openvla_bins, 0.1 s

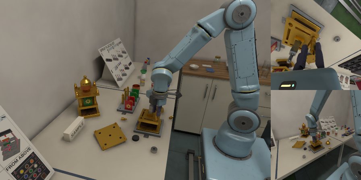R 102 105 824, -3 88 47, 49 42 -76, 23. Base. Camera 590, 3 -89 -46

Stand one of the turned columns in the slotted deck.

128 121 124 128 128 128 80 128 128 128
